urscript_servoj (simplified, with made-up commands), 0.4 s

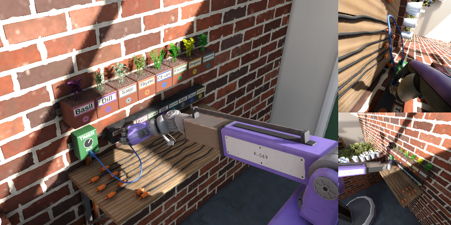R joints 8 74 156 74 -47 -164, 823 29 87, 88 2 -47, -2 100 -1, 0, tips 15 44 120, 17 65 123, 7 33 70, -8 29 64, -17 31 57. Torso joints 712. Base. Camera -41 696 878, 58 -62 -53, -73 -68 0
servoj([0.1410, 1.2911, 0.156, 1.2953, -0.8238, -2.8625])
rq_move(255)
set_thumb([0.015, 0.044, 0.120])
set_index([0.017, 0.065, 0.123])
set_middle([0.007, 0.033, 0.070])
set_ring([-0.008, 0.029, 0.064])
set_little([-0.017, 0.031, 0.057])
set_torso([0.712])
set_base([0.000, 0.000, 0.0000])

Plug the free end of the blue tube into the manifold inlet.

servoj([0.1680, 1.3020, 0.184, 1.2776, -0.9461, -2.8914])
set_thumb([0.021, 0.080, 0.094])
set_index([0.024, 0.020, 0.099])
set_middle([0.007, 0.033, 0.069])
set_ring([-0.009, 0.029, 0.063])
